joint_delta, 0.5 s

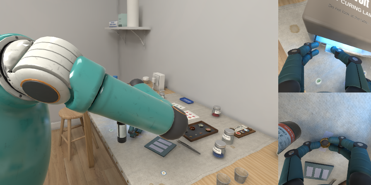R joints 49 51 -37 101 60 -96 49, 461 -251 764, -1 0 -100, 100 -6 -1, 18, tips 0 -18 131, 12 17 132, -12 17 132. L joints 88 14 -76 79 -141 82 19, 557 -88 823, 56 2 -83, 32 -93 19, 31, tips 0 25 145, 12 -23 147, -12 -23 147. Torso joints 452. Base. Camera -203 -515 1226, 88 34 -33, 36 -93 1

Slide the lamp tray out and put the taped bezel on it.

R500500500500500500500486t500502497i500494497m500492497 L500500500500500500500499t500500501i500500499m500500499 B500500500
